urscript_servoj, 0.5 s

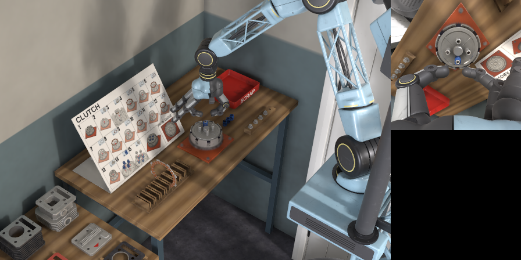R joints 28 31 36 110 -25 46 -22, 670 7 117, 0 0 -100, 71 70 0, 27, tips 0 -26 157, 30 124 158, 0 24 160, -30 123 158. Torso joints 487. Base. Camera -359 1367 1486, 48 -60 -65, -78 -63 1
servoj([0.4842, 0.5496, 0.6317, 1.9258, -0.4433, 0.8044, -0.3908])
rq_move(210)
set_thumb([0.000, -0.026, 0.157])
set_index([0.030, 0.124, 0.158])
set_middle([0.000, 0.024, 0.160])
set_ring([-0.030, 0.123, 0.158])
set_torso([0.487])
set_base([0.000, 0.000, 0.0000])

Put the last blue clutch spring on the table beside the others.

servoj([0.4731, 0.5583, 0.6350, 1.9264, -0.4544, 0.8000, -0.4038])
set_thumb([0.000, -0.027, 0.157])
set_index([0.030, 0.124, 0.157])
set_ring([-0.030, 0.125, 0.157])
